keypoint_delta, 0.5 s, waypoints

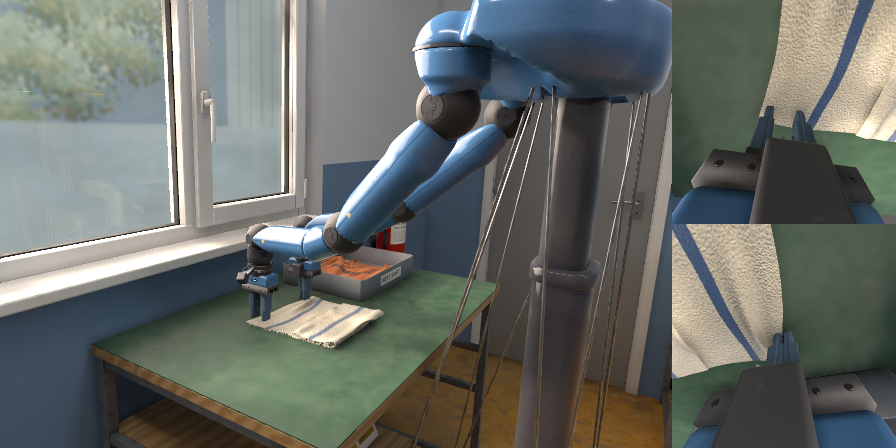R -90 528 1458, 0 100 0, -84 0 55, 3. L -201 518 1265, 0 100 -1, 84 0 -55, 29. Base. Camera 546, 0 20 98, 100 -2 0

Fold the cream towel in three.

R501504500498500502505501497 L500504500519501488481501514 B500500500
